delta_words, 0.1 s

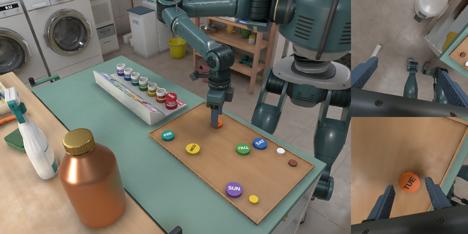R 110 556 699, 0 100 0, 34 0 94, 56. L 516 361 411, 0 100 0, -89 0 45, 110. Base. Camera 596, -3 62 79, 100 5 0

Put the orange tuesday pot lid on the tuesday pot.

R down 12 tipaway 0 L right 0 B500500500
